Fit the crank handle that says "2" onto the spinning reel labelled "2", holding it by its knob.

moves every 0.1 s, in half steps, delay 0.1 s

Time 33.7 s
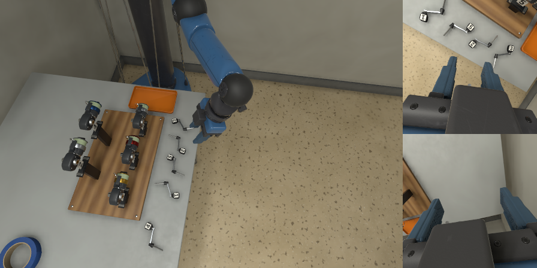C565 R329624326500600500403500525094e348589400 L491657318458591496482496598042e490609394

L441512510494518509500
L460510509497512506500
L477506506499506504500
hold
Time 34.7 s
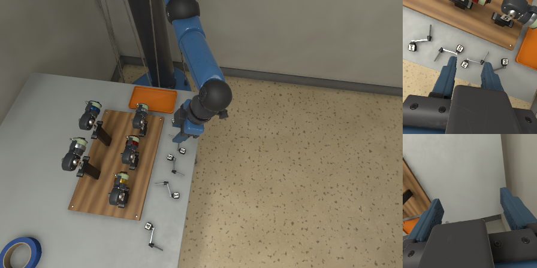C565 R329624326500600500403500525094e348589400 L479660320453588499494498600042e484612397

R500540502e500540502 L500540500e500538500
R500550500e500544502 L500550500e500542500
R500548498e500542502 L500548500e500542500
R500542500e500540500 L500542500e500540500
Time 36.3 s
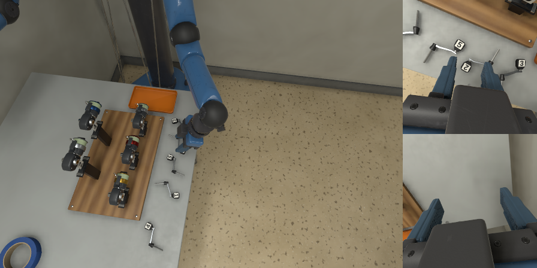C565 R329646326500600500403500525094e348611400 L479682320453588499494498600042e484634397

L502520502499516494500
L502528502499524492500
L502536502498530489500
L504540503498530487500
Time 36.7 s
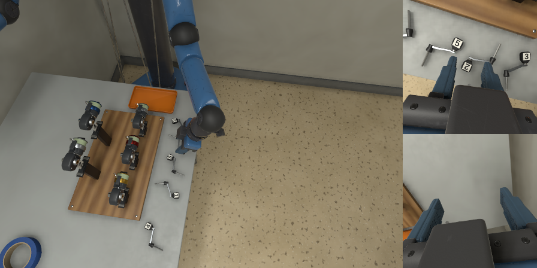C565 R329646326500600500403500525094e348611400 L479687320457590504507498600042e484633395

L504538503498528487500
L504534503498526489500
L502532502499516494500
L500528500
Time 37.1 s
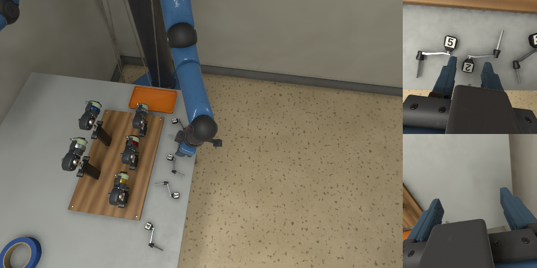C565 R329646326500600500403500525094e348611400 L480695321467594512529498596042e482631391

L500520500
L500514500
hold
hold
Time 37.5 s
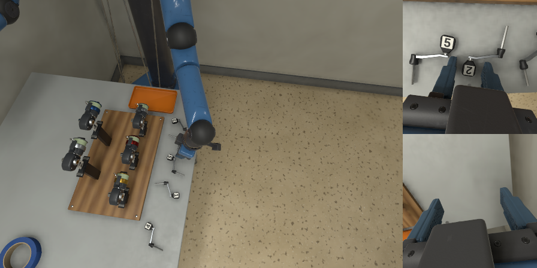C565 R329646326500600500403500525094e348611400 L480700320468594512531498595042e482630390

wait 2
L502500502500500500460
L502500500500500500460
L500500500500500500460
hold
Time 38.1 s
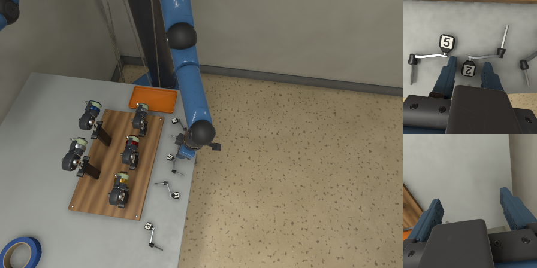C565 R329646326500600500403500525094e348611400 L480700320468594512531498595042e482630390

L500498502500500500472
hold
L500500500
hold
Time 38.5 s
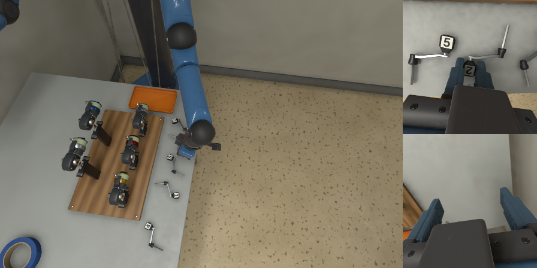C565 R329646326500600500403500525094e348611400 L480700320468594512531498595021e482630390

hold
hold
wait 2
L500484498
L499464494498500500500
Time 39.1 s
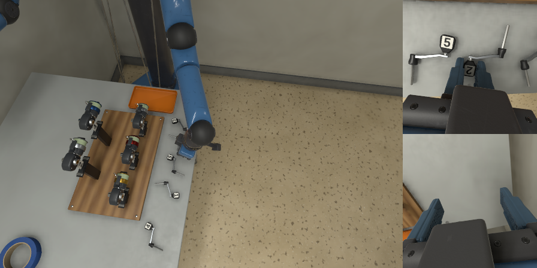C565 R329646326500600500403500525094e348611400 L480700320468594512531498595021e482630390

L497438483487496502500
L494418475477494506500
L493404470470494509500
L488396465466492510500
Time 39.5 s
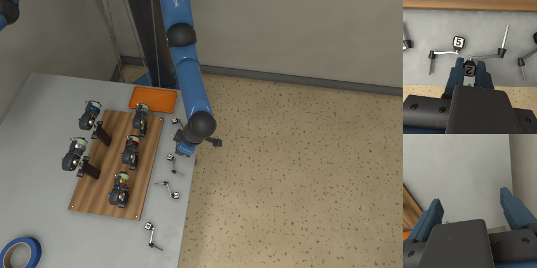C565 R329646326500600500403500525094e348611400 L479688317466594502528508596021e482632393

L479396460464492510500
L471398456464492508500
L458404452464492508500
L447412446464492510500
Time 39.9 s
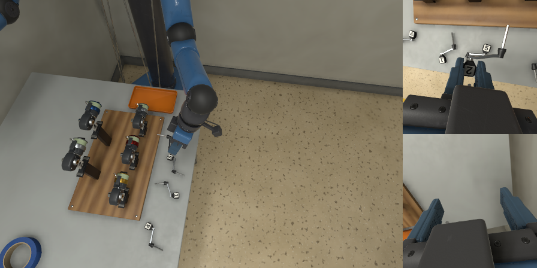C565 R329646326500600500403500525094e348611400 L475665308461589476521534591021e481635398

L435422442464492510500
L427434442464492508500
L419448443470494507500
L413462444479496506500
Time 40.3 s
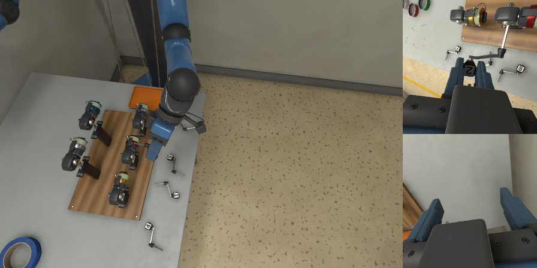C565 R329646326500600500403500525094e348611400 L462648296459577451513559580021e477636397

L410476445487498504500
L413488452
L428494461
L442498469
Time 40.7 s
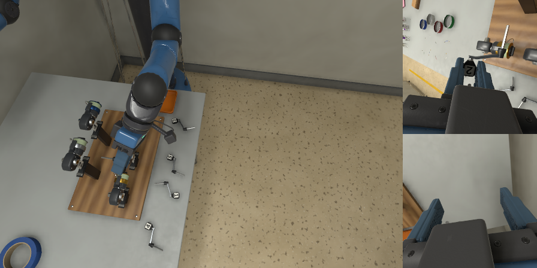C565 R329646326500600500403500525094e348611400 L442642284457570442510567574021e469632392

R502498502 L459500478
L476500488
L489500496
hold
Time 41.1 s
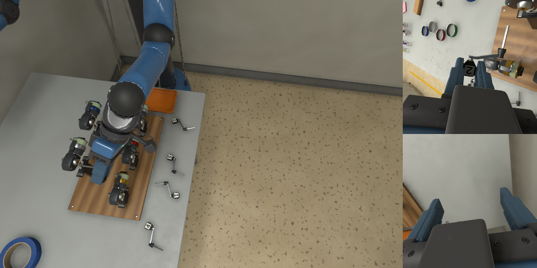C565 R329646326500600500403500525094e348611400 L433642279457570442510567574021e465629388

hold
hold
L497502504502500498500
L495506505506500499500
L492512511510500500500
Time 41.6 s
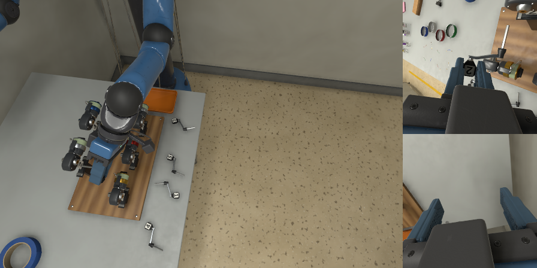C565 R329646326500600500403500525094e348611400 L432643279458571443511566574021e464628387

L487518514511500498500
L485516514508500499500
L484510511506500499500
L489504506
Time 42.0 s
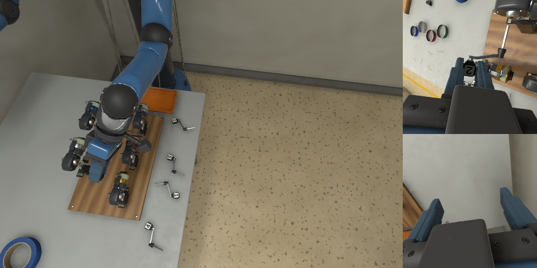C565 R329646326500600500403500525094e348611400 L429646282458575448511561579021e463628387

L491500503
hold
hold
hold
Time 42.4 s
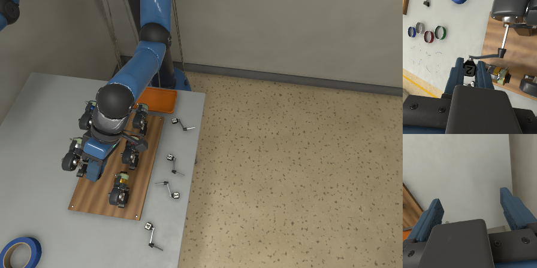C565 R329646326500600500403500525094e348611400 L427647282459575449511560579021e462628387

L498498500500500502500
L496498501
L496498501
L494500501
L494500501
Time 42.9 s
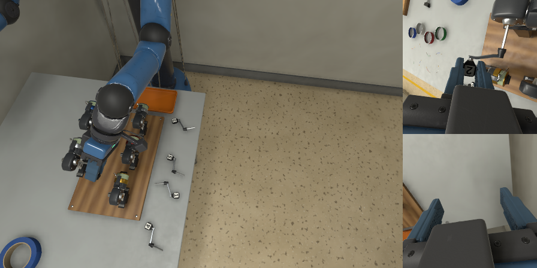C565 R329646326500600500403500525094e348611400 L427646282458575449511560579021e462628387

L496498501
L498498502
hold
hold
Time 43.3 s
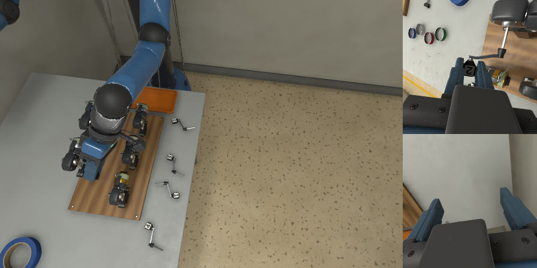C565 R329646326500600500403500525094e348611400 L426646282458575449511560579021e462628387

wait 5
L496498501
L491498503
L487498504
L485498503
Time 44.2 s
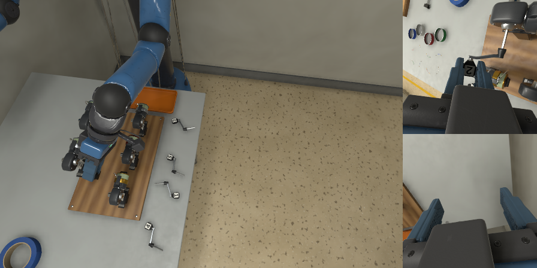C565 R329646326500600500403500525094e348611400 L425646282458575449511560579021e461628387

L483498503
L481498505
L481498505
L481498505
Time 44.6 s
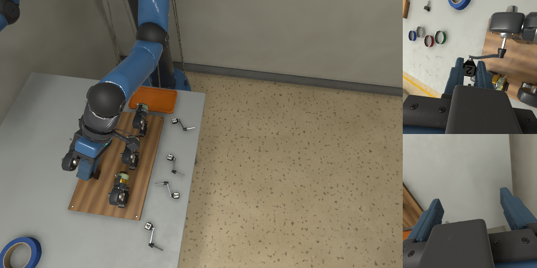C565 R329646326500600500403500525094e348611400 L422646283458575448511560579021e460628388

L479498504
R498500502 L481498505
L485498503
L489498504
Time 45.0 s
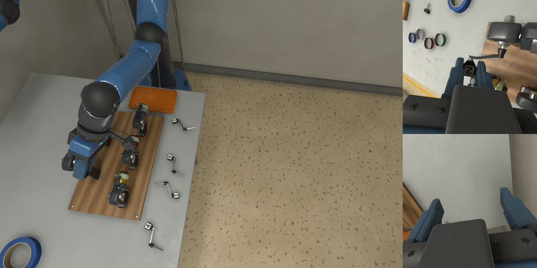C565 R329646326500600500403500525094e348611400 L419646283458575448511560579021e458628388

hold
hold
hold
hold
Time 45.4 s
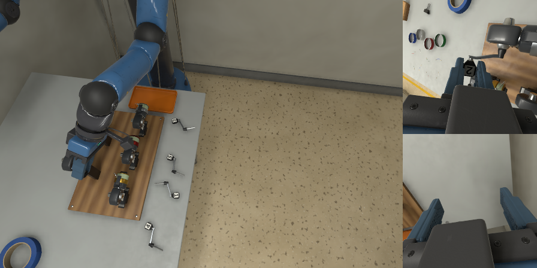C565 R329646326500600500403500525094e348611400 L418646283459575448511560579021e458628388

L495498503
L497498504
L500498502
L500498502
L502498502
R500498502 L502498502500502502500
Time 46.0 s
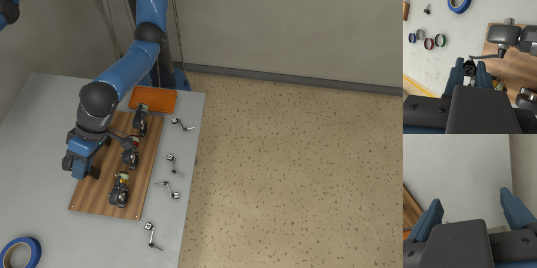C565 R329646326500600500403500525094e348611400 L418646283458575448511560579021e458628388

hold
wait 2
L500498502
L498498502
hold
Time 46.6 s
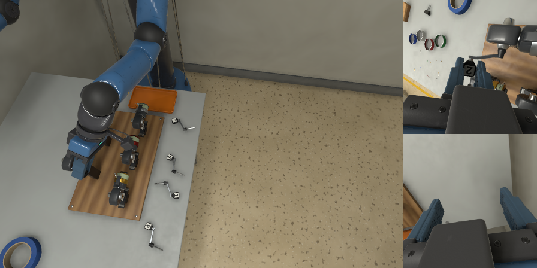C565 R329646326500600500403500525094e348611400 L418646283458574448511561579021e458628388

hold
R500500500 L500498502
hold
L500498502500500500521
hold
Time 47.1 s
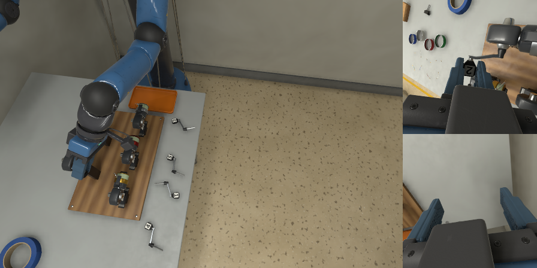C565 R329646326500600500403500525094e348611400 L418646283458575449511561579021e458628388

hold
hold
hold
hold
hold
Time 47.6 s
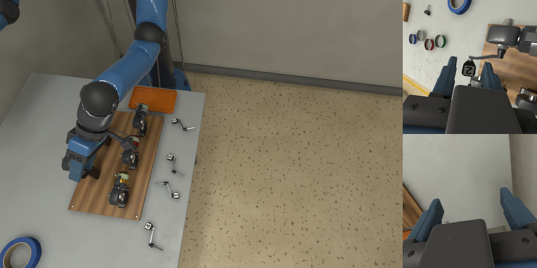C565 R329646326500600500403500525094e348611400 L418646283458575448511561579042e458628388

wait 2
L511494504500500500540
L523486508500500500540
L542476516500500500540
L561468523500500500540
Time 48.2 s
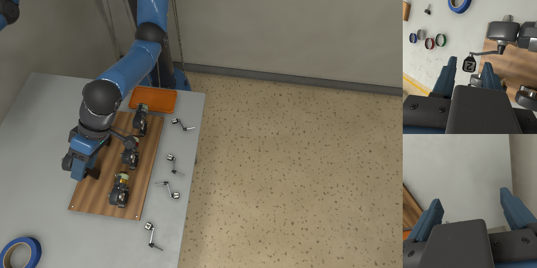C565 R329646326500600500403500525094e348611400 L420645284458575449511561579042e459628388

L576464530500500500540
L581464535500500500532
L577466534
L568472530
